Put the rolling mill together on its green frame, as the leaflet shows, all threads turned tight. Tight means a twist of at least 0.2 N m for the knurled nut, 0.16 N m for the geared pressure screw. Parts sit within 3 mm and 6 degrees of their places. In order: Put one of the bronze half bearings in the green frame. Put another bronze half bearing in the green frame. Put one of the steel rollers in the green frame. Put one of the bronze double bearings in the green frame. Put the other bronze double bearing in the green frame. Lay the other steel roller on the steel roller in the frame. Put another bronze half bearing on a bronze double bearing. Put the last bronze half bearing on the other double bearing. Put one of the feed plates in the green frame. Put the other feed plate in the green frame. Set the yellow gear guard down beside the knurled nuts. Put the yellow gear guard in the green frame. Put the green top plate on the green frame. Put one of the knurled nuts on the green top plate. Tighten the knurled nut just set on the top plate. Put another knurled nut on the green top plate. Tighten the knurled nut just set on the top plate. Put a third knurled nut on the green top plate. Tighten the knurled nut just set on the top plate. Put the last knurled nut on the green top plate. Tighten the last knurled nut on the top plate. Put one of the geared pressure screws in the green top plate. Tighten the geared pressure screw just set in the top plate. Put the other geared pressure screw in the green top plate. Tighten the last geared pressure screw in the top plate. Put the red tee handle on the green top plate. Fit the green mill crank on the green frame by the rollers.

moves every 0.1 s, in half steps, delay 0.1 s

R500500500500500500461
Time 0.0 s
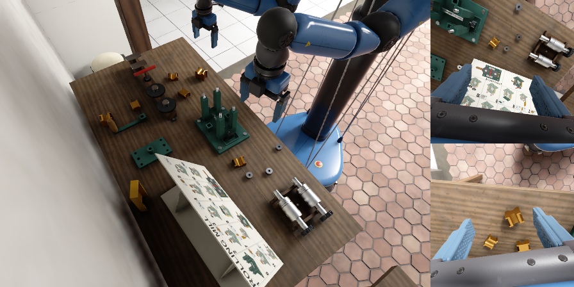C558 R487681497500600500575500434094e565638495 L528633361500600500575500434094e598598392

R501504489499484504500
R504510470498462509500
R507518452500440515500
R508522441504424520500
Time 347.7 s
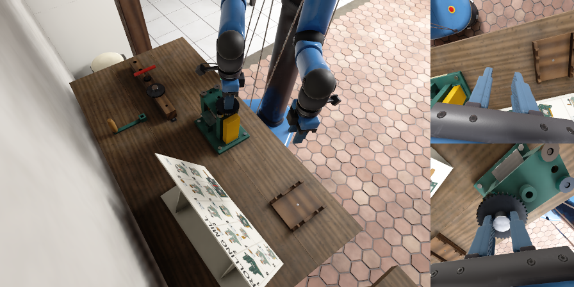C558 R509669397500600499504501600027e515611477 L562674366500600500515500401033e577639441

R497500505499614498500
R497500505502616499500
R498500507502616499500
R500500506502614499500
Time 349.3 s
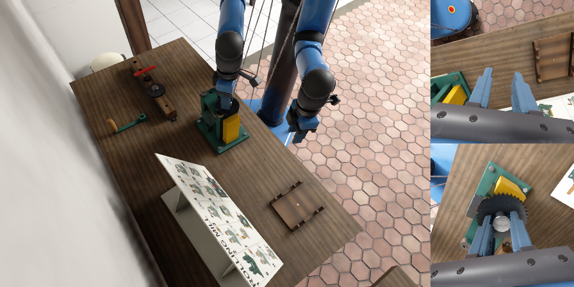C558 R508669397499600500462500408027e515610477 L562674366500600500515500401033e577639441

R505500503499606498511
R504500501499566498500
hold
hold
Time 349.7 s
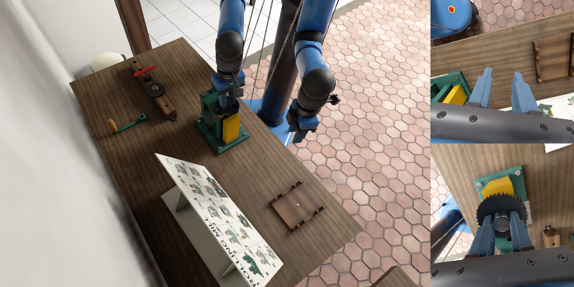C558 R508669397499600500411500455027e515610477 L562673366500600500515500401033e577639441

hold
hold
R500498500500492500500
R498498501500452500500
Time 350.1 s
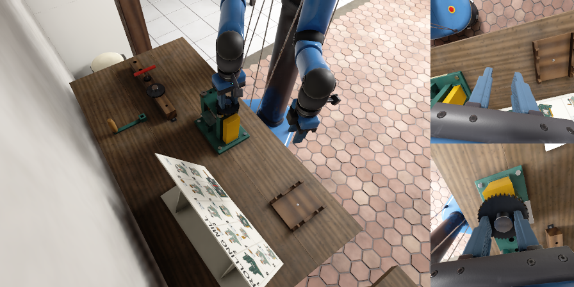C558 R508669397500600500410500456038e515610477 L562673366500600500515500401033e577639441

R500500500498410501500
R501500502498390501500
R501500502500386500500
R500498500500384500500
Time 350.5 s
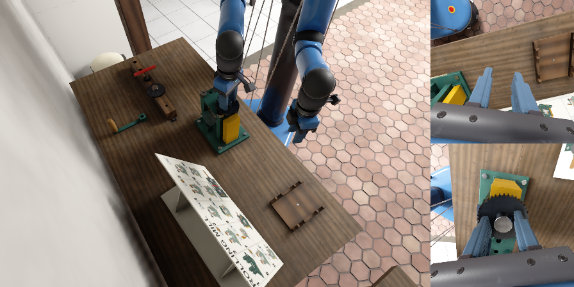C558 R508669397500600499448499414038e515611478 L562673366500600500515500401033e577639441

R500498500500386500500
R500500500501386502500
R500500500501386502500
R500500500500386500500
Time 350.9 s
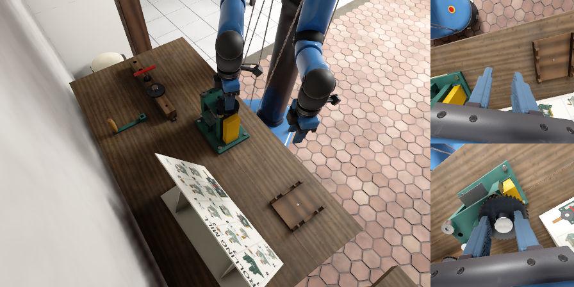C558 R508669397500600500532500405038e515610477 L562673366500600500515500401033e577639441

R501500502500384500500
R501498502500384500500
R500498500500386500500
R500500500500386500500
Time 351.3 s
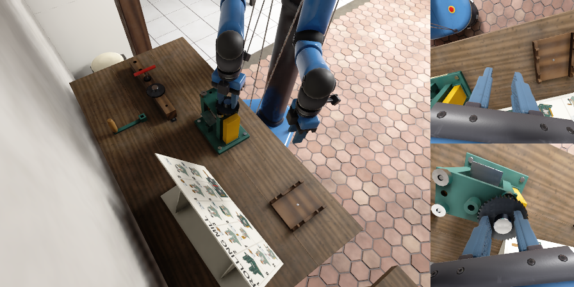C558 R508669398500600500594500465038e515611477 L562673366500600500515500401033e577639441

R500500500500386500500
R500500500500386500500
R500500500498386501500
R500500500498386501500
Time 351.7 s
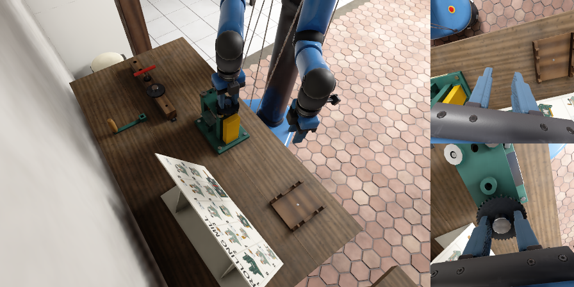C558 R508669397500600500587500549038e515610477 L562673366500600500515500401033e577639441

R501498502501386502500
R501498502501386502500
R500500500500386500500
R500500500500386500500
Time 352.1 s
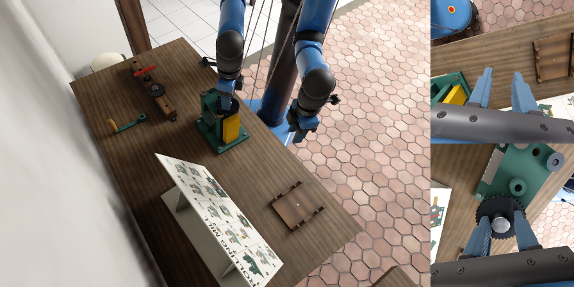C558 R508669397500600500519500598038e515610477 L562673366500600500515500401033e577639441

R500498500498386501500
R500500500498384501500
R501500502500394500462
R501500502500434500500
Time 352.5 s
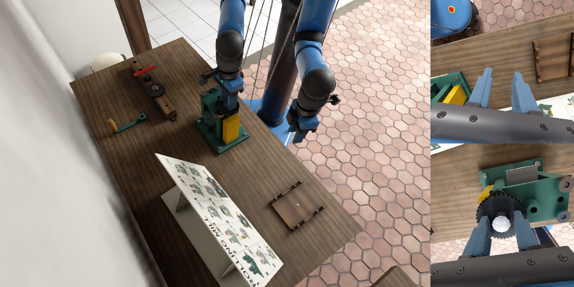C558 R508669397500600499437500578038e515611477 L562674366500600500515500401033e577639441

R500500500500476500500
hold
hold
hold
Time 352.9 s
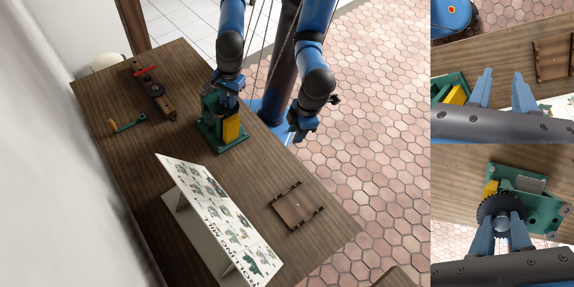C558 R508669397500600500417500556027e515611477 L562673366500600500515500401033e577639441

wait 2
R500498500500550500500
R500498500500598500500
R498498501500612500500
R498498501500614500500
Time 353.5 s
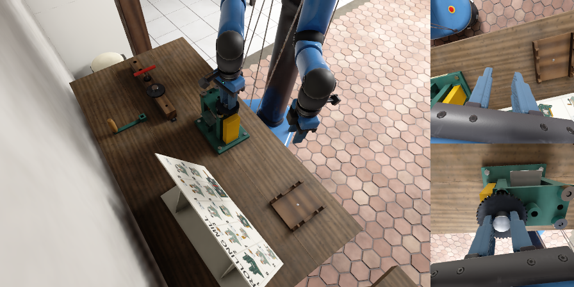C558 R509669397500600499443500582027e515611477 L562674366500600500515500401033e577639441

R499498502500614500500
R497498503500614500500
R497498505500614500500
R497498505499614498500
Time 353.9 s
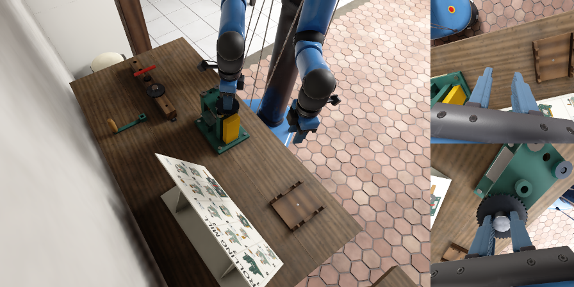C558 R509669397500600499525501597027e515610477 L562674366500600500515500401033e577639441

R497498505499614498500
R498498507502614499500
R498498507502614499500
R500498508501614498500
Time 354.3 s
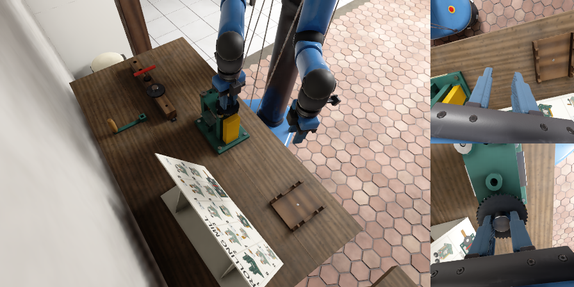C558 R508669396500600499590501543027e515610477 L562674366500600500515500401033e577639441

R500498508501616498500
R500498508501614498500
R502498508501614498500
R502498508501614498500
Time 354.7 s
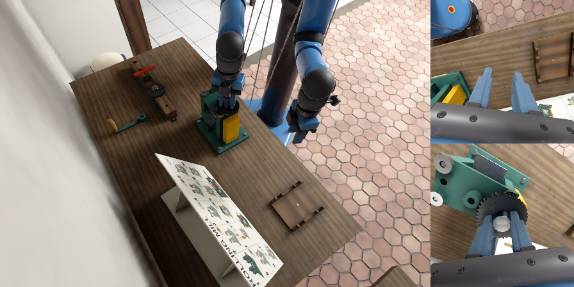C558 R508669396499600499591500458027e515610477 L562674366500600500515500401033e577639441

R504498507501614496500
R504498507501614496500
R504498507499614498500
R506498505499614498500
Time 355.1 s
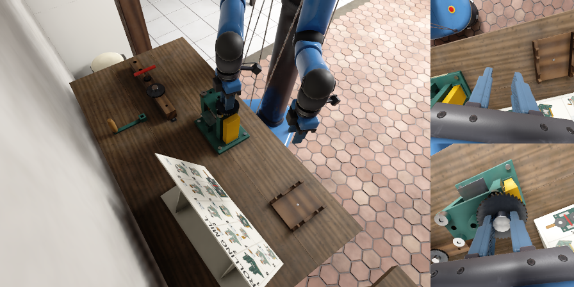C558 R508669397499600500526500404027e515610477 L562674366500600500515500401033e577639441

R506498505499614498500
R506498505499614498500
R505498503499614498500
R505498503499606498511
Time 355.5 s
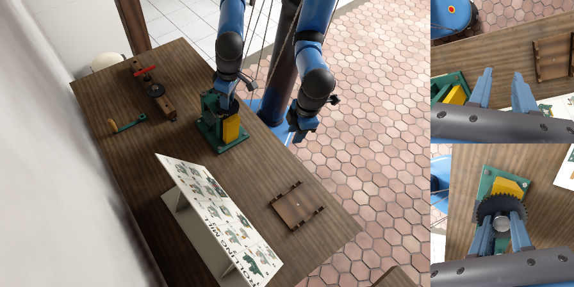C558 R508669397499600500443500418027e515610477 L562674366500600500515500401033e577639441

R504498501499566498500
hold
hold
hold
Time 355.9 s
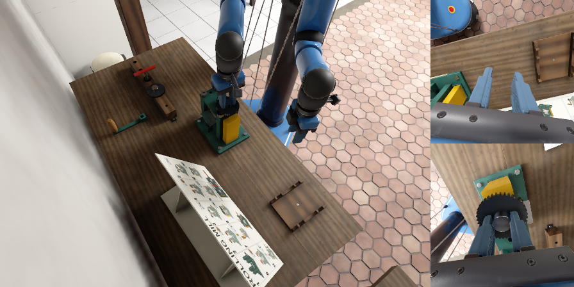C558 R508669397500600500410500456034e515610477 L562673366500600500515500401033e577639441

R500500500500500500500
R500500500500492500500
R500500500500452500500
R500500500498408501500
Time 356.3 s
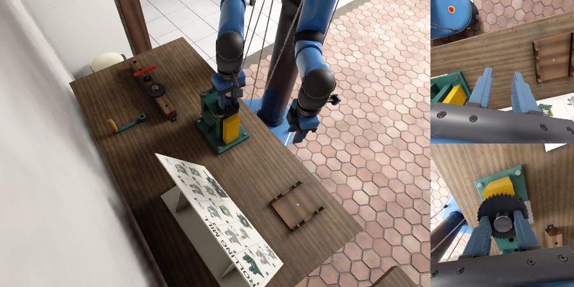C558 R508669397500600500411500454038e515610477 L562673366500600500515500401033e577639441

R501498502498390501500
R501498502500386500500
R500500500500386500500
R500500500500386500500
